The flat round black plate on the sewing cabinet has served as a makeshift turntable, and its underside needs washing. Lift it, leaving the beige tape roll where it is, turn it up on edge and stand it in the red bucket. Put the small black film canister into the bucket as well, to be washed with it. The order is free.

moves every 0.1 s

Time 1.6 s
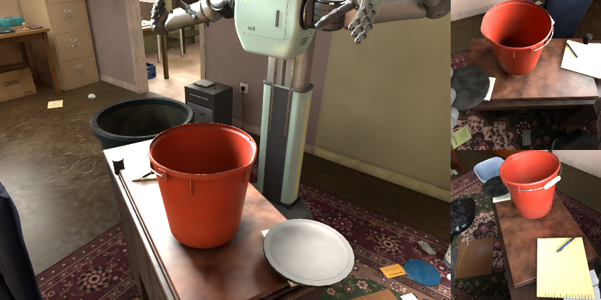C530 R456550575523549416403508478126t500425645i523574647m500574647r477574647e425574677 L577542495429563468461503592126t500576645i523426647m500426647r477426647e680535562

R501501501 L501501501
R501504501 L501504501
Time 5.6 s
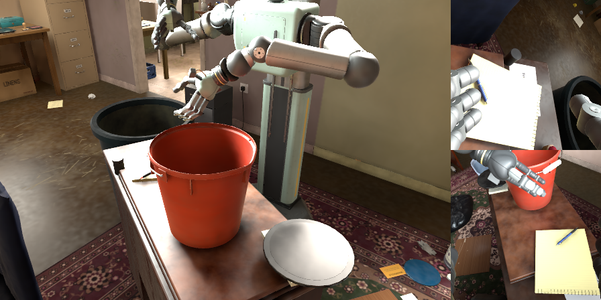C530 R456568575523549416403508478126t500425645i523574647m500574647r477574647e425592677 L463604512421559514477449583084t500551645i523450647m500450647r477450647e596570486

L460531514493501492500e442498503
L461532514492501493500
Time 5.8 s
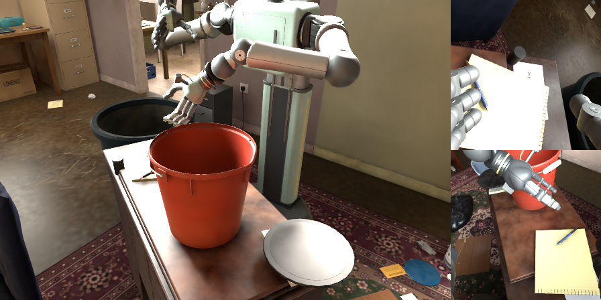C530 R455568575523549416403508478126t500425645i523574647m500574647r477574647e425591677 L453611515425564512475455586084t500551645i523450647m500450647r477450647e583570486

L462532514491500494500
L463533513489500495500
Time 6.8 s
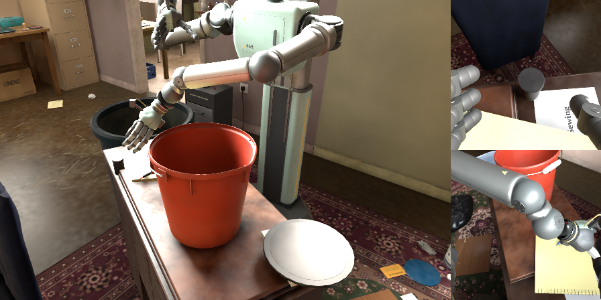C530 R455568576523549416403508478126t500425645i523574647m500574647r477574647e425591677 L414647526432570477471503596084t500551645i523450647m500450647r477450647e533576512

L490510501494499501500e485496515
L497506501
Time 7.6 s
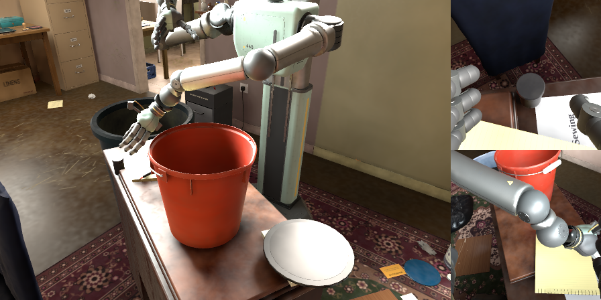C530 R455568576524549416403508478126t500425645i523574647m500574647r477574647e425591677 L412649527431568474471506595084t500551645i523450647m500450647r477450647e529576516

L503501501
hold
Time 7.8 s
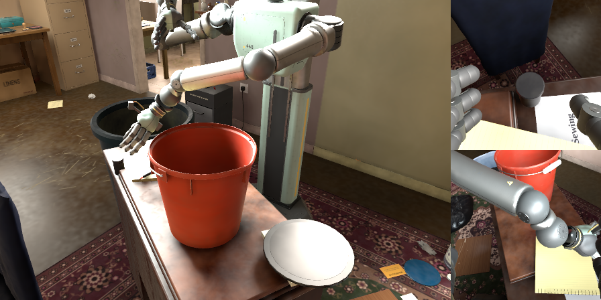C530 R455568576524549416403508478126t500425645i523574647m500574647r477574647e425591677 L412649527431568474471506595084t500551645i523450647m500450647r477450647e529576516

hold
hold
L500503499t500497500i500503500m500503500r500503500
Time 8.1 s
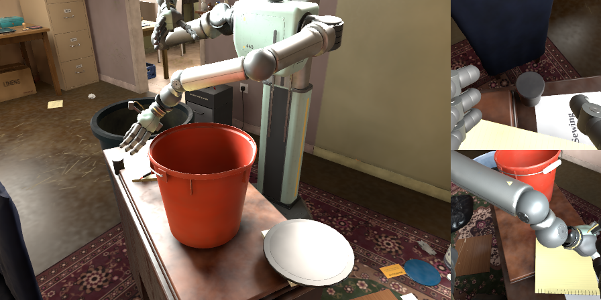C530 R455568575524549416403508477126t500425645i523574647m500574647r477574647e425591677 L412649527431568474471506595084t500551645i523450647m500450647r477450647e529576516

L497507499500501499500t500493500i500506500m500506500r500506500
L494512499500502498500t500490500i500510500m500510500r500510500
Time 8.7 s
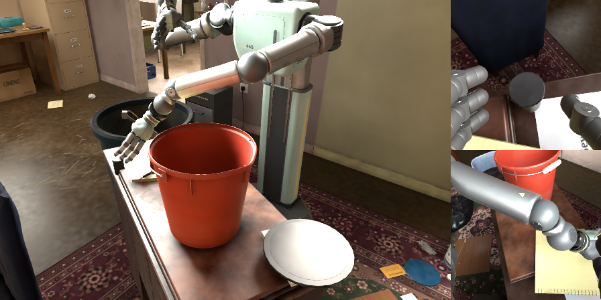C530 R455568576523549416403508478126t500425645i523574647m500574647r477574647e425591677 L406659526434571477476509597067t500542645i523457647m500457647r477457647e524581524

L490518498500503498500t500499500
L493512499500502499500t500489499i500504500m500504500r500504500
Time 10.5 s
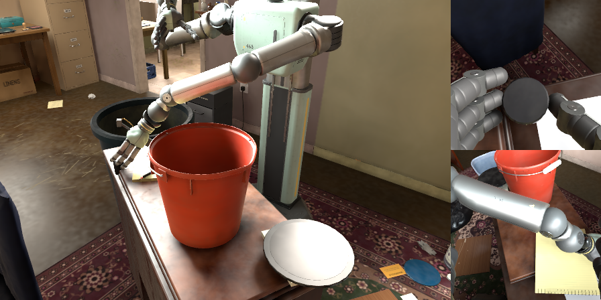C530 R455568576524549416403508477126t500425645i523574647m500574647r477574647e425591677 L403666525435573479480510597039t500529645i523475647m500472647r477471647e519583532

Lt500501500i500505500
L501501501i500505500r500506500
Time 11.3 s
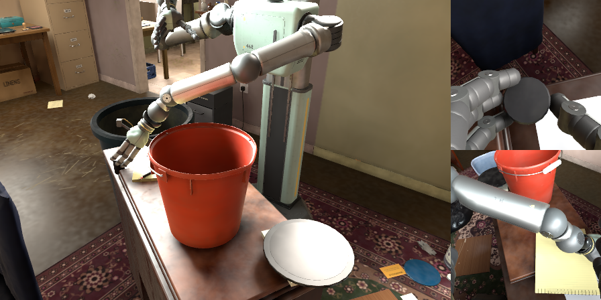C530 R455568576524549416403508478126t500425645i523574647m500574647r477574647e425591677 L403666525435573479480510597042t500530645i523486647m500470647r477482647e519584532

Li500505500r500501499
Li500506500
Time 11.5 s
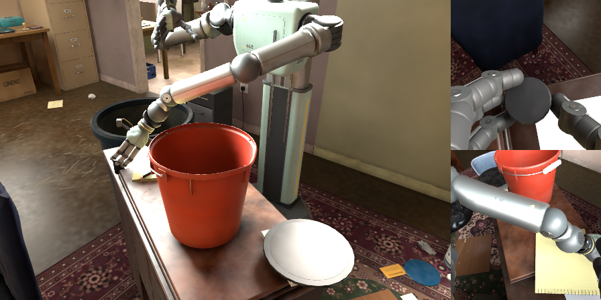C530 R455568576524549416403508478126t500425645i523574647m500574647r477574647e425591677 L403666525435573479480510597043t500531645i523489647m500470647r477483647e519584532

Li500506500
Li500506500
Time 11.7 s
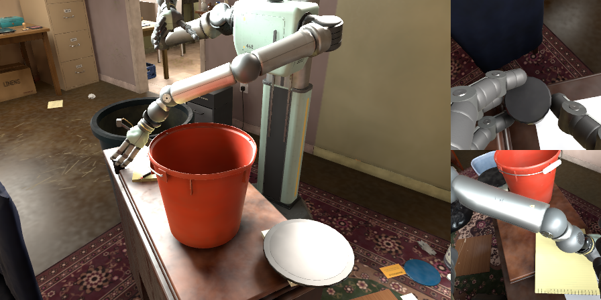C530 R455568576524549416403508478126t500425645i523574647m500574647r477574647e425591677 L403666525435573479480510597043t500531645i523491647m500470647r477483647e519584532

Lt500496499i500501499m500503499r500503499
Lt500492498i500503498m500505499r500505499
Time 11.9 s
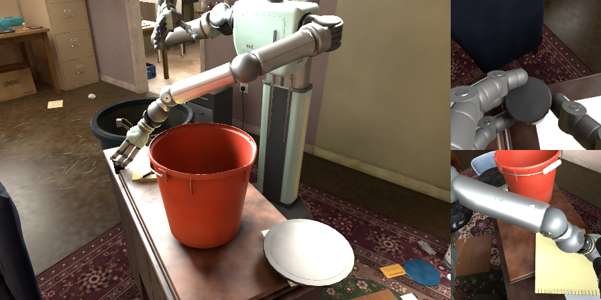C530 R455568576524549416403508478126t500425645i523574647m500574647r477574647e425591677 L403666525435573479480510597041t500530645i523492647m500471647r477483646e519584532

Lt500488497i500505497m500507499r500507499
Lt500490497i500505497m500504499r500505498
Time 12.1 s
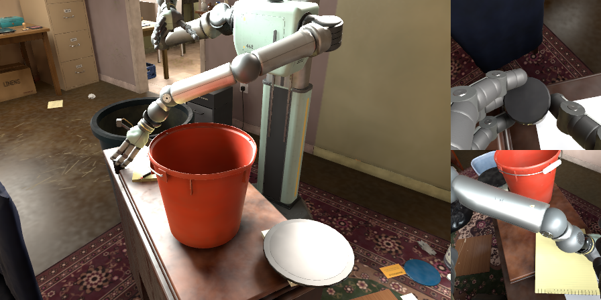C530 R455568576524549416403508478126t500425645i523574647m500574647r477574647e425591677 L403666525435573479480510597038t500529645i523492647m500473646r477484647e519584532

Lt500492498r500505498
hold
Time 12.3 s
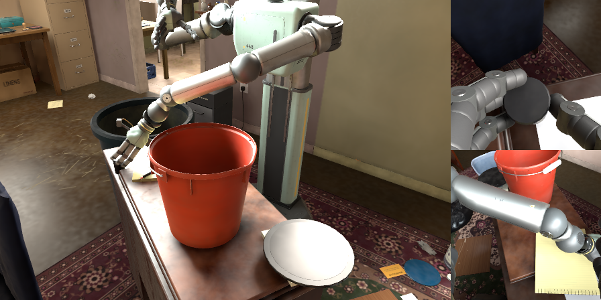C530 R455568576524549416403508478126t500425645i523574647m500574647r477574647e425591677 L403666525435573479480510597037t500528645i523491647m500473646r477484646e519584532

L501501500t500493499
hold
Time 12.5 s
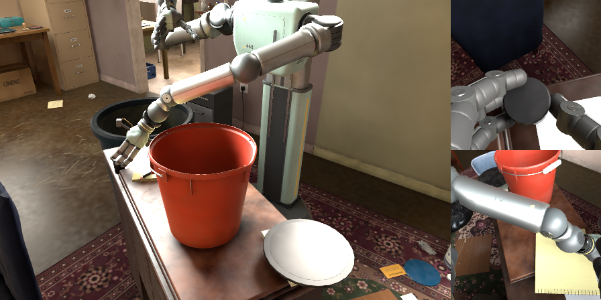C530 R455568576524549416403508478126t500425645i523574647m500574647r477574647e425591677 L403666525435573479480510597037t500529645i523491646m500473646r477484646e519584532

hold
hold
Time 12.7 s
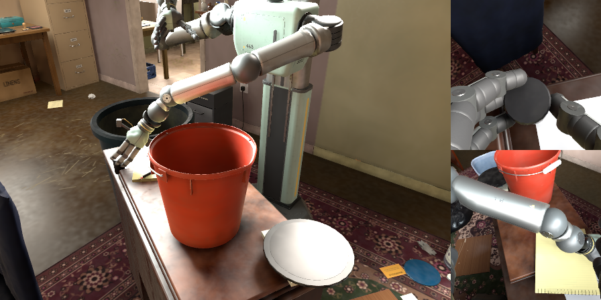C530 R455568576524549416403508478126t500425645i523574647m500574647r477574647e425591677 L403666525435573479480510597037t500529645i523492646m500474646r477484646e519584532

L502496500
L502490500
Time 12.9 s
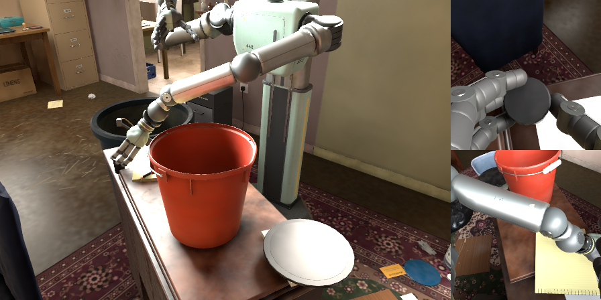C530 R455568575524549416403508478126t500425645i523574647m500574647r477574647e425591677 L403665525435573479480510597037t500529645i523492646m500474646r477484646e519583532

L501482500
L502475499
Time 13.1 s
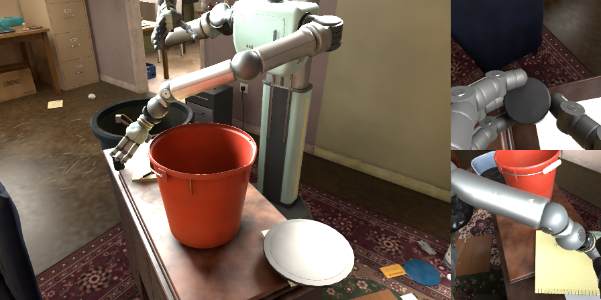C530 R455568575524549416403508477126t500425645i523574647m500574647r477574647e425591677 L403660525435573479480510597037t500529645i523492646m500474646r477484646e520581530

L507470494
L513468488
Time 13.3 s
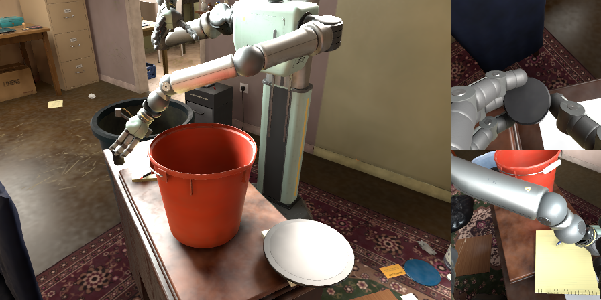C530 R455568576524549416403508477126t500425645i523574647m500574647r477574647e425591677 L404653523435573479480510597037t500529645i523492646m500474646r477484646e521576526

L519468480501499500500
L524469473
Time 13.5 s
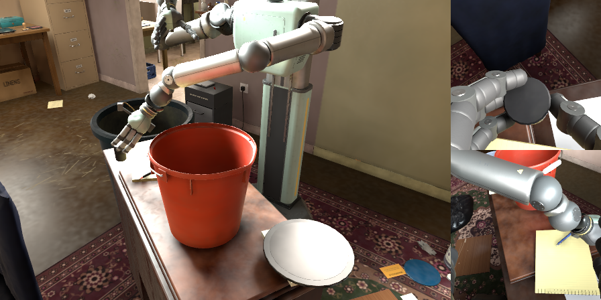C530 R455568575524549416403508477126t500425645i523574647m500574647r477574647e425591677 L409646518435573479479509597037t500529645i523492646m500474646r477484646e525571520

L528470470t500491498i500505499r500506499
L530470469t500489497i500505498m500504499r500507498
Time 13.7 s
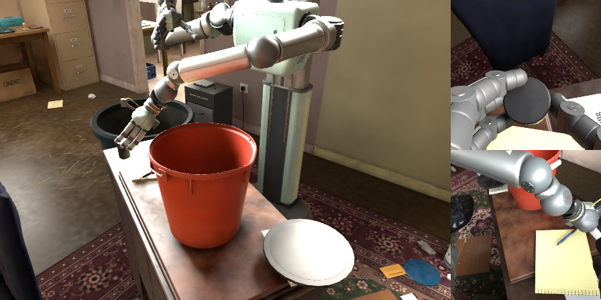C530 R455568575524549416403508477126t500425645i523574647m500574647r477574647e425591677 L413641513435573479479510597037t500529645i523492646m500473646r477484646e531565512

L529468469500499500500i500506498
L529468469500499501500t500491497i500505498r500506498
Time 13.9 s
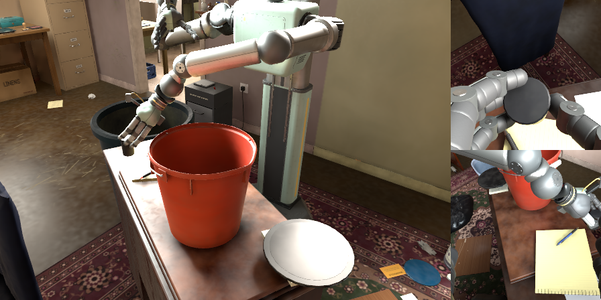C530 R456568575524549416403508477126t500425645i523574647m500574647r477574647e425592677 L421632505435572478478510597037t500528645i523492647m500473646r477484647e537560506

L529468471500499501500t500492498i500504498m500503499
L529466471500499501500t500493498r500505498
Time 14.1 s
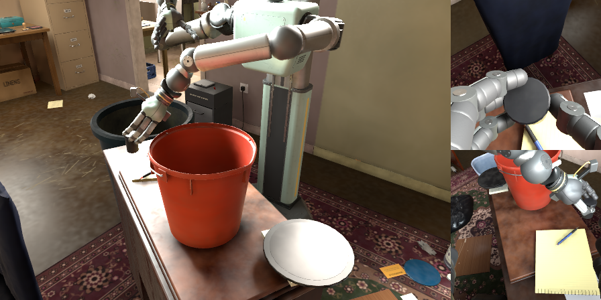C530 R455568575524549416403508477126t500425645i523574647m500574647r477574647e425592677 L427625498434572478477510597037t500528645i523492647m500473646r477484647e545555501

L528465472499499501500
L528464473498499501500i500504499
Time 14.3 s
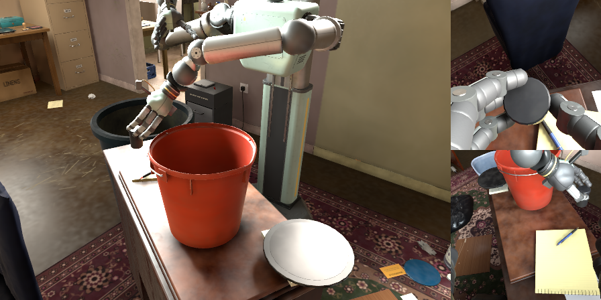C530 R456568575524549416403508477126t500425645i523574647m500574647r477574647e425592677 L433617492433571476477511597037t500528645i523492647m500473646r477484646e552551497

L527463475499498502500
L527463475499498502500
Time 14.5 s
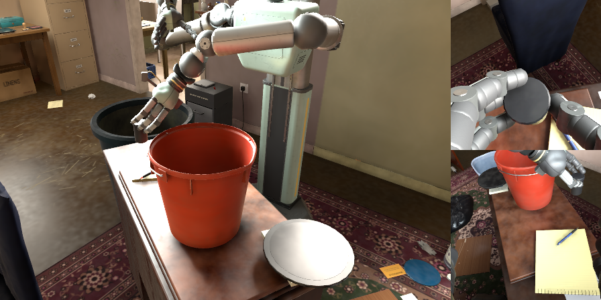C530 R455568575524549416403508477126t500425645i523574647m500574647r477574647e425592677 L439608486433569474475511596037t500528645i523492647m500473646r477484646e559546494

L528463476498498502500
L529463476498497502500
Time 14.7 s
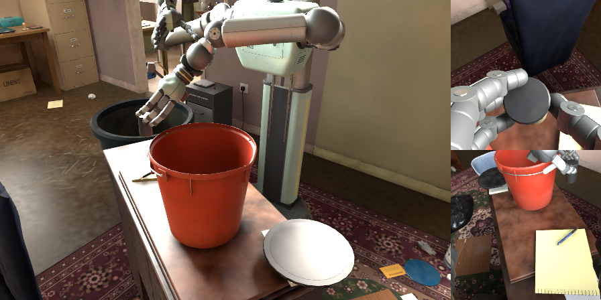C530 R455568575524549416403508477126t500425645i523574647m500574647r477574647e425592677 L445600480432568472473512596037t500528645i523492647m500473646r477484646e566542493

L530464477498496502500
L531467477499496502500
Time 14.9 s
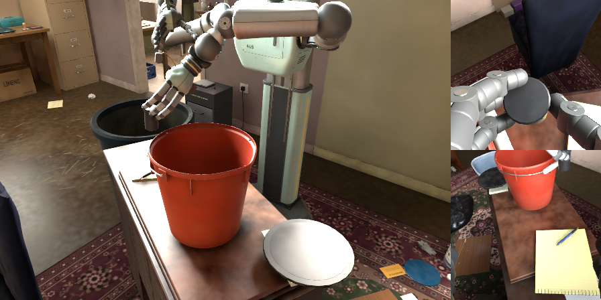C530 R455568575524549416403508477126t500425645i523574647m500574647r477574647e425592677 L451592475432566469470513594037t500528645i523492647m500473646r477484646e573539491

L534471475500495501500
L538479474500494499500
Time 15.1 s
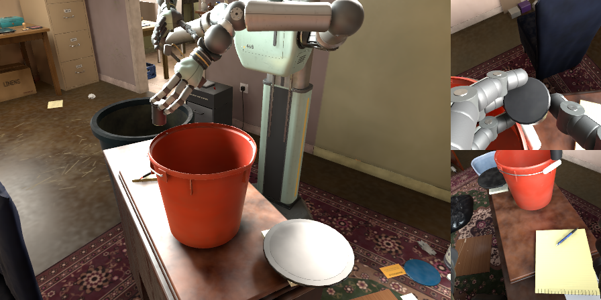C530 R456568575524549416403508477126t500425645i523574647m500574647r477574647e425592677 L458586469433566466466513593037t500528645i523492647m500473646r477484646e580537491

L540487472501492498500
L541495471503492497500
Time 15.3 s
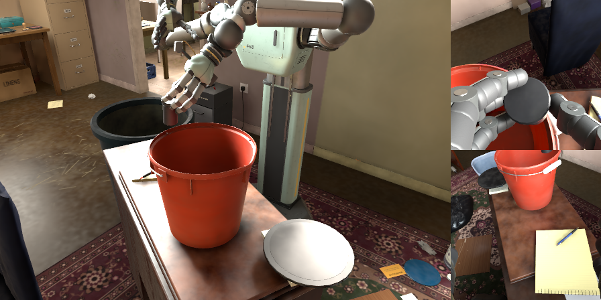C530 R456568575524549416403508477126t500425645i523574647m500574647r477574647e425592677 L467583463436568463461513591037t500528645i523492647m500473646r477484646e587535490

L541503470505492495500
L541510470505492494500
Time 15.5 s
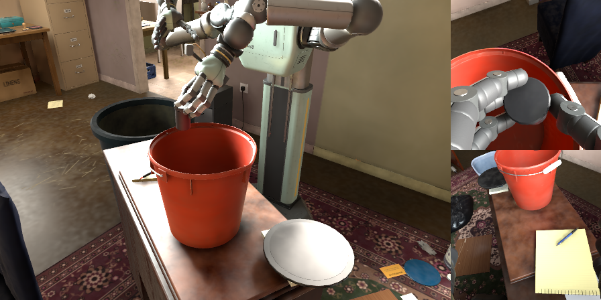C530 R456568575524549416403508477126t500425645i523574647m500574647r477574647e425592677 L474584458440571462457511590037t500528645i523492647m500473646r477484646e592535490

L536512473505493495500
L530511477504494495500
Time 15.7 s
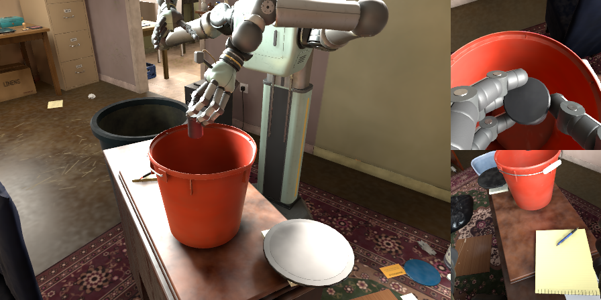C530 R456568575524549416403508478126t500425645i523574647m500574647r477574647e425592677 L483587450446575462452509587037t500528645i523492647m500473646r477484646e595536490

L521509484503496496500
L513505491502498498500
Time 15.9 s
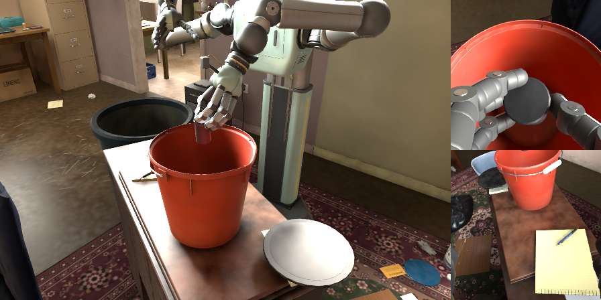C530 R456568575524549416403508478126t500425645i523574647m500574647r477574647e425592677 L487589447449577463450509586037t500528645i523492647m500473646r477484646e597537490

L506503497
L502501500500499499500
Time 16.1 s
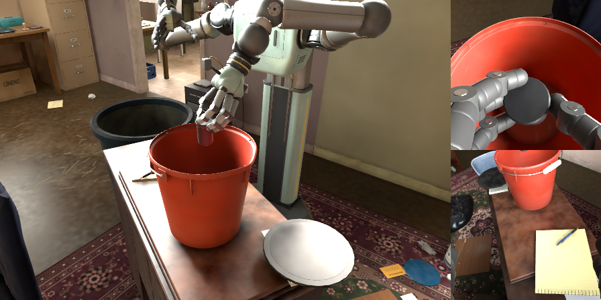C530 R456568575524549416403508478126t500425645i523574647m500574647r477574647e425592677 L488589446449578463450508586037t500528645i523492647m500473646r477484646e597537490

hold
hold
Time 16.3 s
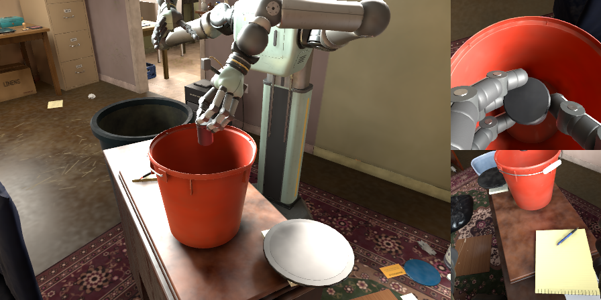C530 R456568575524549416403508478126t500425645i523574647m500574647r477574647e425592677 L488589446450578462449509586037t500528645i523492647m500473646r477484646e597537490

L500506500
L499512500
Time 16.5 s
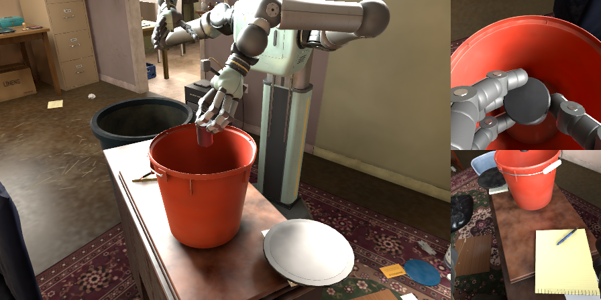C530 R456568575524549416403508478126t500425645i523574647m500574647r477574647e425592677 L488591446450578462449509586037t500528645i523492647m500473646r477484646e597537489

L496523499501500499500
L493533499501501498500
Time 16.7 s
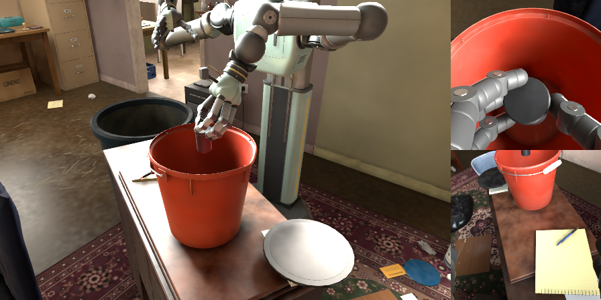C530 R456567575523549416403508478126t500425645i523574647m500574647r477574647e425592677 L486596446451579463450509586037t500528645i523492647m500473646r477484646e595539489

L491541498501501498500
L490546497502500498500
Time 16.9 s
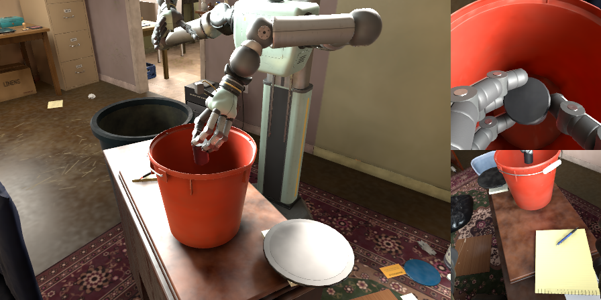C530 R456568575523549416403508478126t500425645i523574647m500574647r477574647e425592677 L484606445452580464450509586037t500528645i523492647m500473646r477484646e592542488

L490547497502500498500
L490548498501501497500
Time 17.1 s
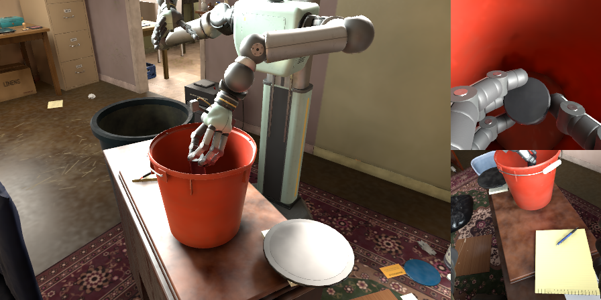C530 R456568575523549416403508478126t500425645i523574647m500574647r477574647e425592677 L481617444454582466450508587037t500528645i523492647m500473646r477484646e588547487

L490547498501501497500
L490548498502501498500
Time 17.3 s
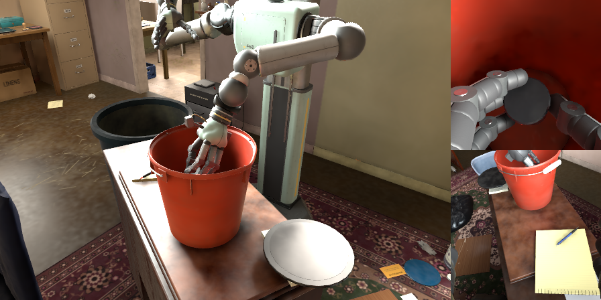C530 R456568575523549416403508478126t500425645i523574647m500574647r477574647e425592677 L479627444455583467451508587037t500528645i523492647m500473646r477484646e583551487

L490548497502500498500i500503499r500507498
L490547497501500497500
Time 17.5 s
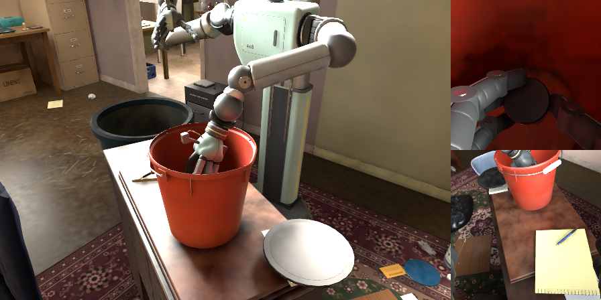C530 R456568575523549416403508478126t500425645i523574647m500574647r477574647e425592677 L476638443457585469452507587037t500528645i523492647m500473646r477484646e578557487

L490541498501501498500
L491535498501501498500t500491498m500504500
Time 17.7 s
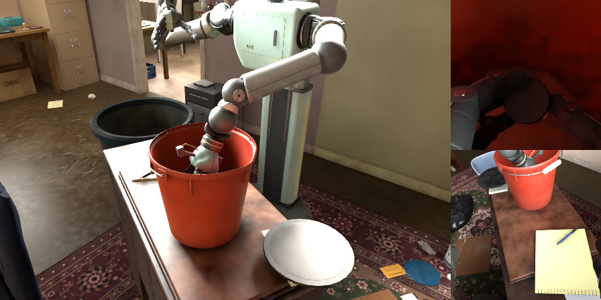C530 R455568575523549416403508478126t500425645i523574647m500574647r477574647e425592677 L474647443458586470452507588037t500528645i523492647m500473646r477485646e573561488

L494525499501500499500
L497514500t500492499
